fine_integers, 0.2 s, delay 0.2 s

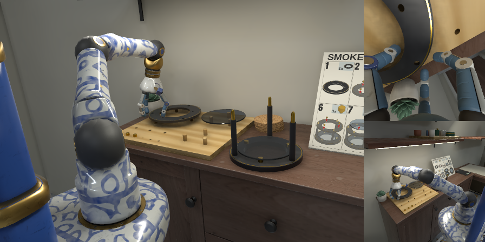R 556 296 53, -10 19 -98, -47 85 22, 56, tips 0 -56 147, 23 14 146, -21 12 147. Base. Camera -363 -544 431, 76 56 -33, 57 -82 -9
55634,29586,5308,7674,-29779,-3274,5586,0,-5623,14675,2330,1354,14637,-2124,1242,14697,0,0,0

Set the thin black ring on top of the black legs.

55634,29584,5309,7673,-29779,-3274,4633,0,-5655,14674,1715,1040,14639,-1348,783,14702,-11,-8,-3
